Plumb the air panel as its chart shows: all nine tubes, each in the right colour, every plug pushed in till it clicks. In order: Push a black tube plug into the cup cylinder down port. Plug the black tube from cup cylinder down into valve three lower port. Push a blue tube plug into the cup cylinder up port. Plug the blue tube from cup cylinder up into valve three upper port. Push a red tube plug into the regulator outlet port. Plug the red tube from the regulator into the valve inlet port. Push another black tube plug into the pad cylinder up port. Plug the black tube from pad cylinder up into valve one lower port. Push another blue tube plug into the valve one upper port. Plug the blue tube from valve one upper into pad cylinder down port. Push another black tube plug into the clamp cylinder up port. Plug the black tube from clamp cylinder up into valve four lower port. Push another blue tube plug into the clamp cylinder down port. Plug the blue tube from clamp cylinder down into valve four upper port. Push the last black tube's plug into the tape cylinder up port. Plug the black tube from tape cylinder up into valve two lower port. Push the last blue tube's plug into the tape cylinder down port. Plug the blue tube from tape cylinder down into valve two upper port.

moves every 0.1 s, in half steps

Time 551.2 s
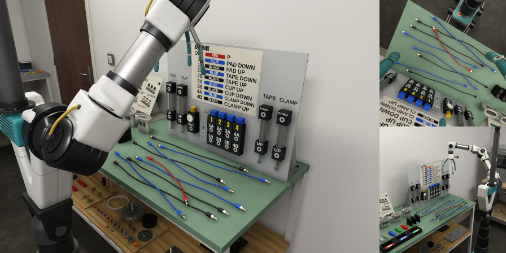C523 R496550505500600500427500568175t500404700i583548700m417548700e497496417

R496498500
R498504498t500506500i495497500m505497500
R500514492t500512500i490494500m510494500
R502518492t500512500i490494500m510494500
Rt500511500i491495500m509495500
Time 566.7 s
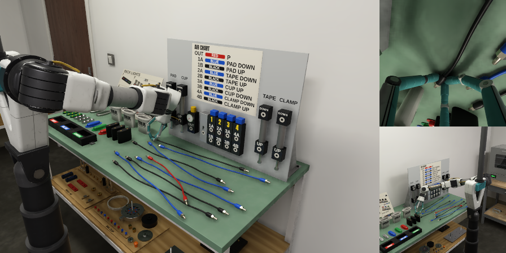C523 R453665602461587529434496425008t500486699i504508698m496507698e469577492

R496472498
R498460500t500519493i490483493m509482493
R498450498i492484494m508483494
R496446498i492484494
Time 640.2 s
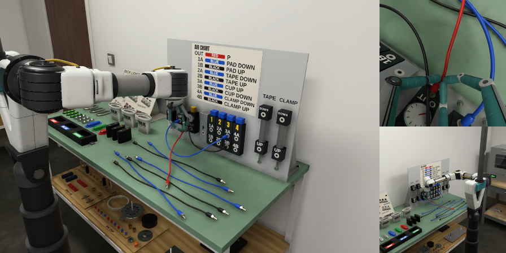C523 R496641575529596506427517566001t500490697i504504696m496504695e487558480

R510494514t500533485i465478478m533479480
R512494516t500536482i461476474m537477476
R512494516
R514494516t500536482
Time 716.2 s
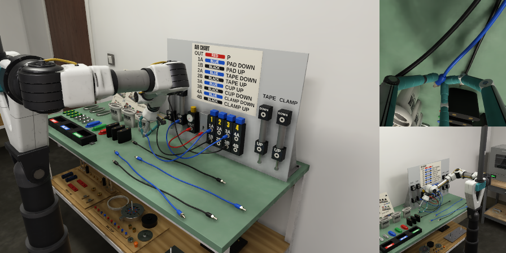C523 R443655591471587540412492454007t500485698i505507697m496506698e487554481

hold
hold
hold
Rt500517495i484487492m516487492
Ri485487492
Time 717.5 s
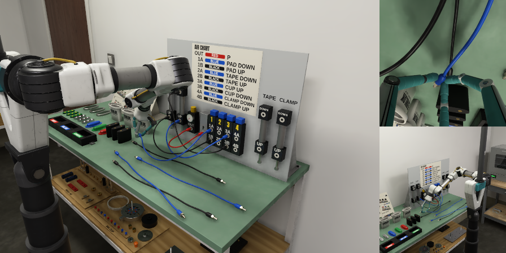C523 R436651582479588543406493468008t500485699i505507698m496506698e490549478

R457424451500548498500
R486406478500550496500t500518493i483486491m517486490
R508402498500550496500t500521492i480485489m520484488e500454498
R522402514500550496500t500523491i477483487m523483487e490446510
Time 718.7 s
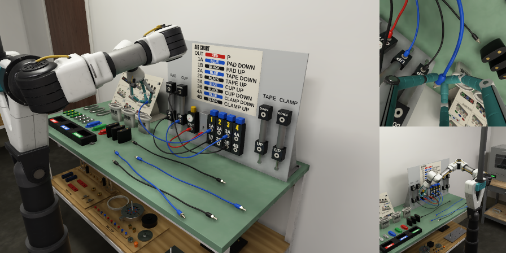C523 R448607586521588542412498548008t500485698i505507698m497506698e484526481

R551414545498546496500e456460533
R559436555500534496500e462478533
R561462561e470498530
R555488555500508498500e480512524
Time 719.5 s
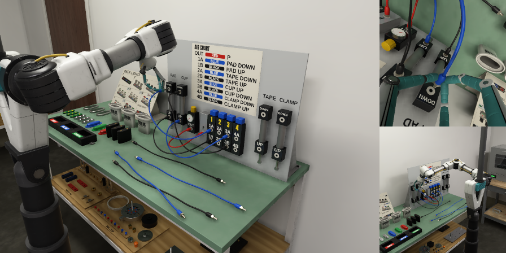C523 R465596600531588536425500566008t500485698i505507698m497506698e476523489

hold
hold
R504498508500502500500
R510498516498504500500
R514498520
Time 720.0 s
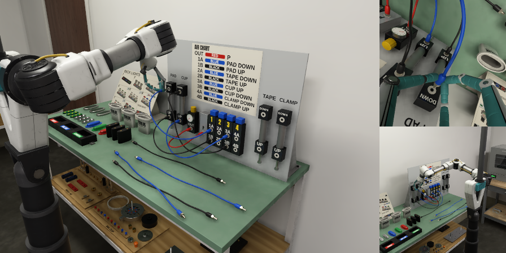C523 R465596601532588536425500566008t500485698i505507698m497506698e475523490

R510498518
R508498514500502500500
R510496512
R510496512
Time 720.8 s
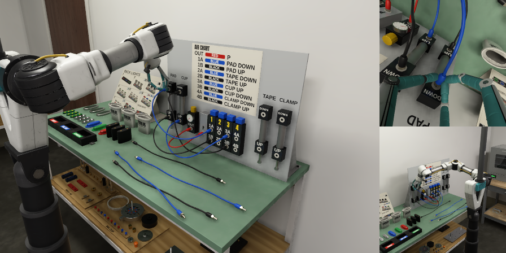C523 R469596605532588534426500568007t500485698i506506698m498506698e473525492

Rt500524491i473483485m523482486
hold
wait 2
R496498500t500512496i486491494m512491494
R494498498t500500501i500500501m501500500
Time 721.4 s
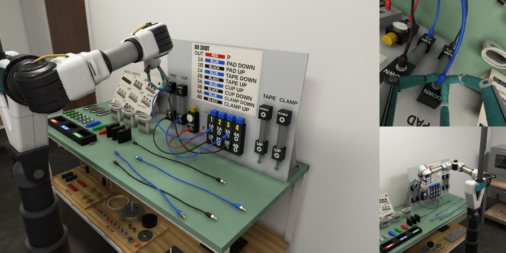C523 R469596605532588534426500568007t500485698i506507698m498506698e473525492

R494498496t500499500i501500500m499501500
Rt500499500i501500500m499501500
Rt500499499i501500499m499501499
R494496496498500502500t500498499i502501499m498501499
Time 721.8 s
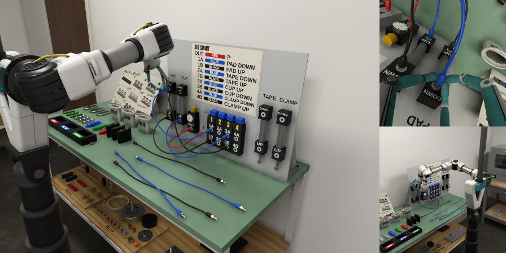C523 R469596605532588534426500568012t500482699i508508699m496508698e473525492

R490498494490500510500t500493500i509503500m490504501
R484498490480500518500t500494501i510503501m488503502
R480500488472498524500t500497501m490502502
R480500486472498526500t500501501i500498501m500497501
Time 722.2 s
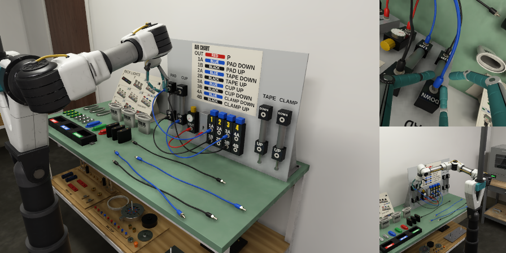C523 R468597603526592528426500568028t500476699i516511699m486511699e471526494

R482500488480498518500t500504500
R488500490488500510500t500505500i497498500m504497500e482500512
R494500492t500505500i496498500m504497500
R498496496t500505500i496498500m504497500
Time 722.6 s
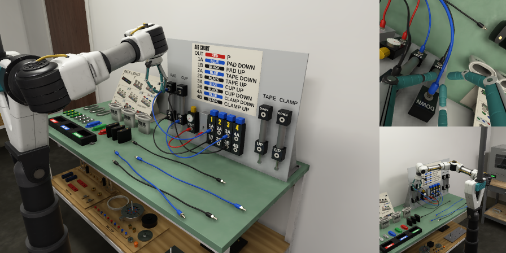C523 R465597601516597518426500567020t500482699i514508699m488507700e468526496

R502496498t500505500i496498500m504497500
Rt500505500i496498500m505498500
R502498500t500505500i496498500m505498500
Rt500506500i496498500m505497500
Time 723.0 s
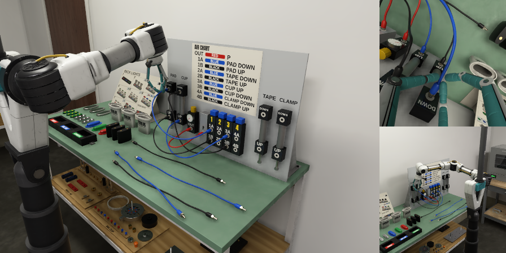C523 R465597601516597518426500567009t500487700i509505699m494505700e468526496

Rt500506499i496498500m505496499
R498496502t500507499i496498500m505495499
R498494504t500503499i496497500
R500492506i495497500m502497499
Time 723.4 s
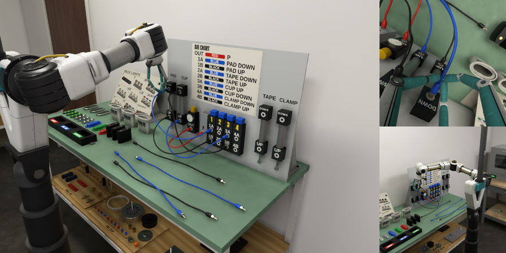C523 R466597601516597518426500567005t500488701i507504700m496505701e468526496

R504494508i494496499m501497499
R506494510t500503499i494496499
R510496512t500504498i496497498m503496498
R510496514t500519493i478487489m520486490
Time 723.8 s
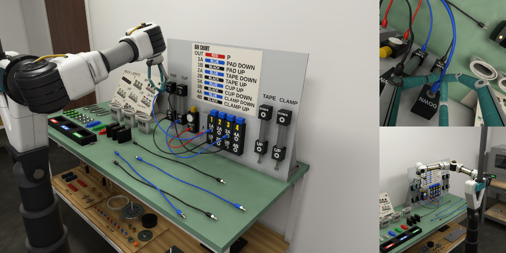C523 R466596601516597517426500567004t500487701i506503701m497504700e466526498

R510498514t500533485i460478475m536477477
R510496514t500542478i449472464m545470466
R512498514
R514498514m542472468
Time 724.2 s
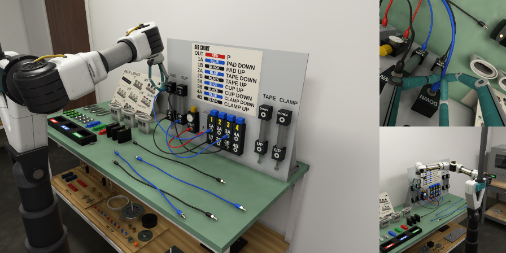C523 R467596603516597517426500567001t500489699i506502700m502502697e465527499

R516498516
R514498516
R506496508
R502498502
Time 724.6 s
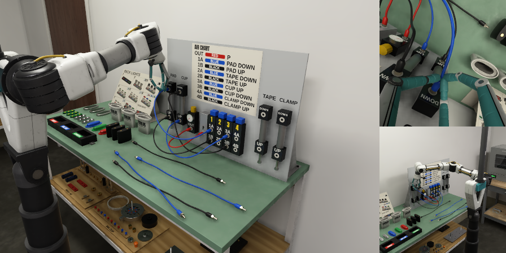C523 R467596603516597517426500567001t500489699i507502700m502502697e464528500

R498498498
R496498494
hold
hold
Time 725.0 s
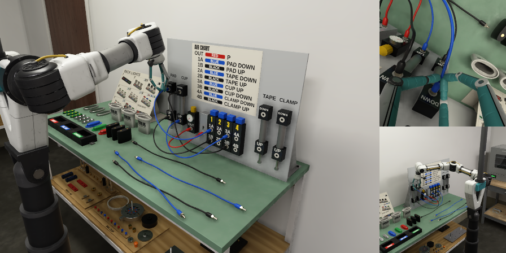C523 R467596603516597517426500567001t500489699i507502700m502501697e466527498

hold
hold
Rt500537482i453475469m537476474
Rt500521491i473486485m518487489
Rt500502498i498501496m493501500
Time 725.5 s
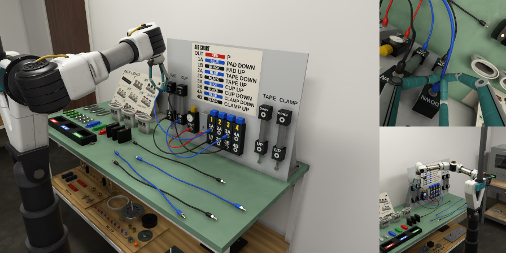C523 R467596602516597517426500567001t500488699i507502700m501502697e466527498

Rt500495500i508506499m484507503
Rt500494500i508507499m482507503
Rt500495501i508506500m482506504
Rt500499500i502502500m488503502
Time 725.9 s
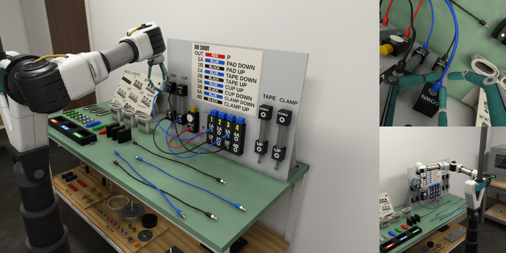C523 R467596603517597518426500567024t500482699i515509699m482510700e466527498

Rm498500501
R490488494t500496500i503501501m499501500
R480468484m501500499
R465454460500504500500m500501499
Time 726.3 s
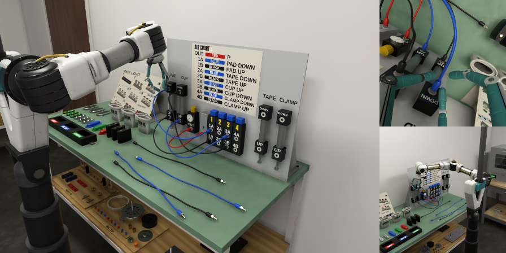C523 R466594602517597518426500567029t500479699i518510700m481510700e467526497

R453454431502512498500e537452457
R463476405502524496500e553456441
R494508390502536494500e563468431
R528538386502544494500e565488433
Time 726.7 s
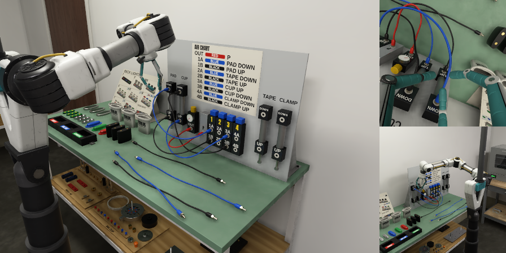C523 R462591586522596517436501577030t500478699i518510700m481511699e475519488

R554556389502548492500e565500431
R564564391502548492500e559508435
R569564395502550492500e555514437
R569564395502550492500e551518439
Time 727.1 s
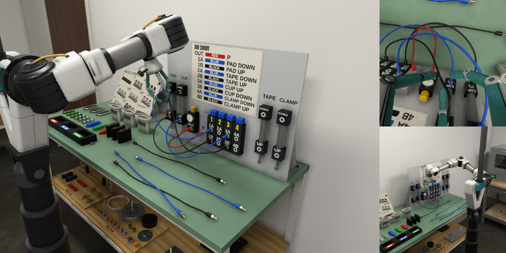C523 R473600570529595512457501590030t500478699i518510700m481511699e485519476

R569564395502550492500e547520441
R569564397502550490500e543518441
R569564395502550490500
R569562397502550490500
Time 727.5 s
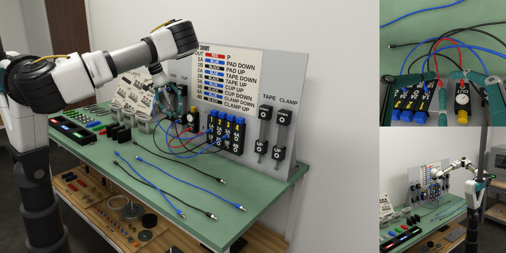C523 R485611552536593505485501599030t500478699i518510700m481511699e493521466

R571562397502550490500
R571562397502548490500
R571564397502548492500e533534442
R571564397504550492500e531534440
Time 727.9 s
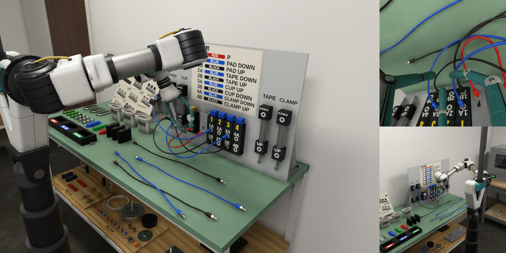C523 R500623532541591494516500599030t500478699i518510700m481511699e499527457

R573562397504550490500e529534438
R571562395504550490500e525534442
R571562397502550490500
R573562397502550490500
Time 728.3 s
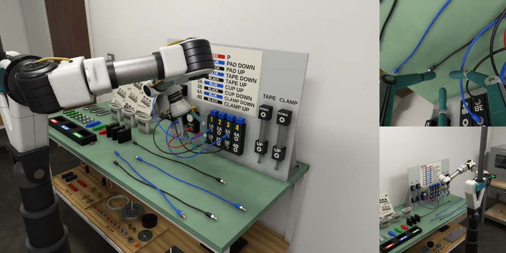C523 R512634515543589483544496590030t500478699i518510700m481511699e504532446

R575564399502548490500
R581568413504544492500e515542450
R589572439504536492500e510546470
R586568475502526494500e506562490
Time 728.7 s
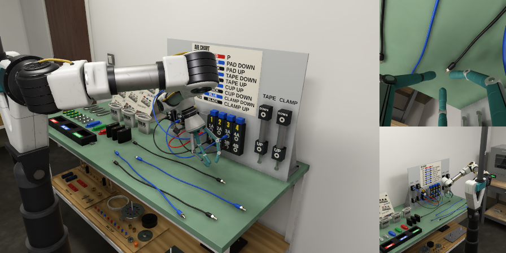C523 R527645501541587474564492576030t500478699i518510700m481511699e507539438

R574558509500514496500e500566514
R550538525
R526520522
hold
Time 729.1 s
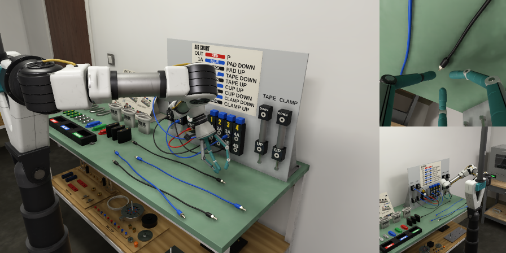C523 R535652503541587472568492573030t500478699i518510700m481511699e506547441

hold
hold
hold
R496526500
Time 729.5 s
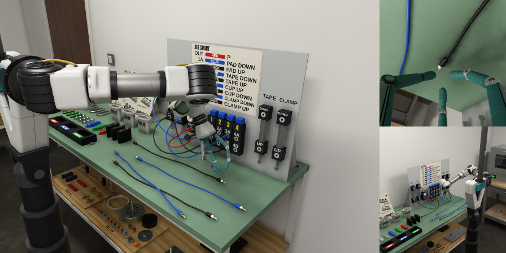C523 R535652503541587473567491574030t500478699i518510700m481511699e506548441

R496550500
R496562500
R498552500t500503500i497498500m502499500
R496534500t500505500i495497500m504498500
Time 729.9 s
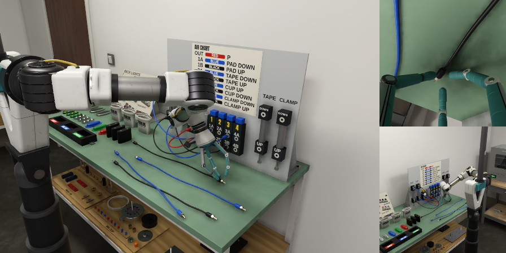C523 R535662504541587472567492573027t500480699i517509700m482510699e506553443

R496520498t500505500i495497500
R496514500t500505500i495497500m504498500
R498512500t500499500i495497500m504498500
Ri501500500m504498500
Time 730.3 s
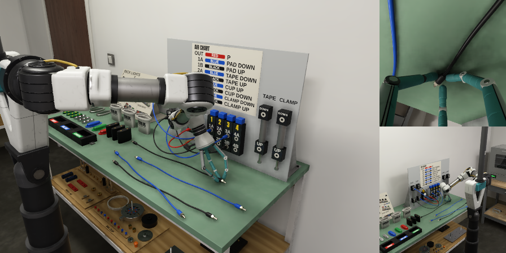C523 R535664504541587473567491574017t500483700i510507699m487508699e506555444

Rm504498500
Rm504498500
Rm504498500
Rm504497500
Rt500501500i502499501m501499500
R498496498t500510497i491493497m511493495e500494502
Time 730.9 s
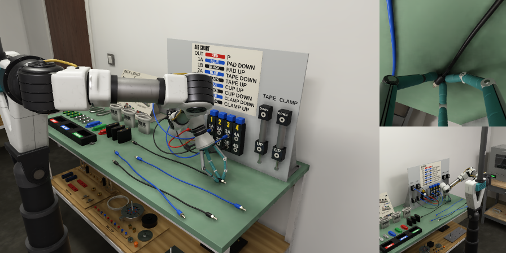C523 R535664504541587473567491573013t500482699i508507698m492505700e505555444

R498488498t500519493i480487491m522487488
R498474498t500524490i473482486m529482484
R496460500t500517494i484488492m514487492
R496448500t500515495i486488492m515487492
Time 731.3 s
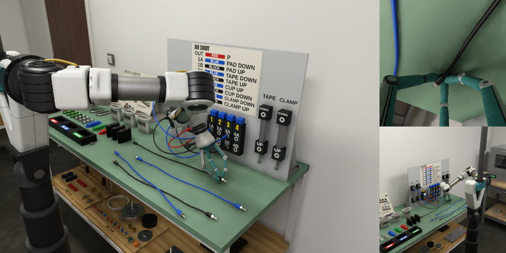C523 R535662503541587473567491574007t500485698i505506698m497505698e506553443

R496446500i486487492
R498458500
hold
hold
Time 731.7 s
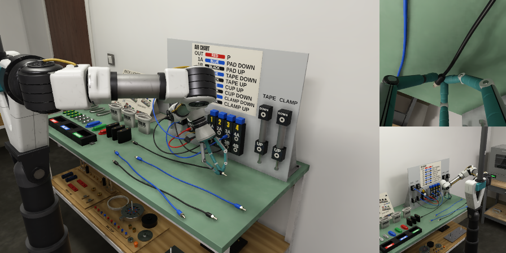C523 R535655503541587473567491574007t500484698i506506698m497505697e506549441

hold
R496496500
hold
R502492488500498500500
R514484470500492500500
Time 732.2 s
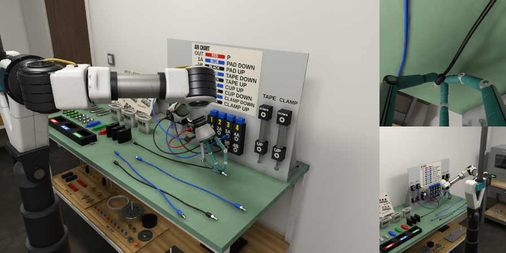C523 R535655503541587473567491574007t500484698i506506698m497505697e506549441

R527476446500482500500e513478432
R535468425498470500500e513478400
R541464411498460500500e510492368
R543462407496454500500e504498356
